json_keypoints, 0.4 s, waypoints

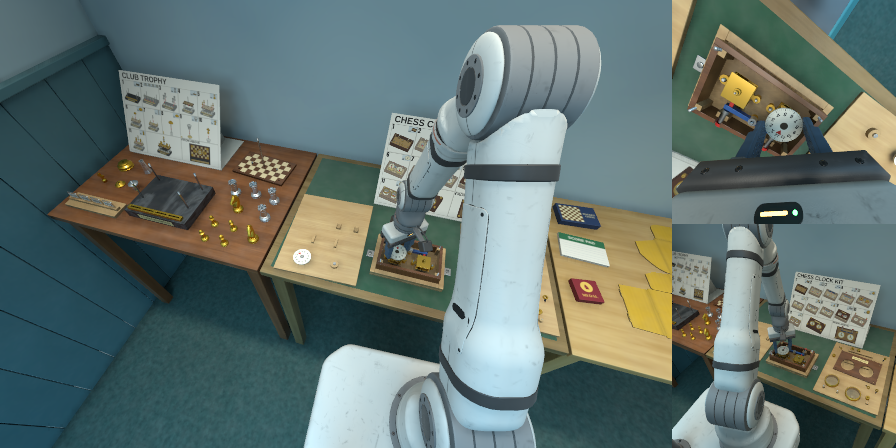R 469 89 68, 0 1 -100, -59 81 0, 53. Base. Camera -3 166 764, 60 13 -79, 21 -98 0
{"arm": {"points": [469.4, 88.5, 188.2, 490.9, 59.9, 68.1, 448.0, 118.4, 68.4]}, "base": [0.0, 0.0, 0.000]}

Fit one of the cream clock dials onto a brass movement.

{"arm": {"points": [469.6, 88.9, 174.5, 488.9, 63.1, 54.2, 449.8, 117.1, 54.8]}}
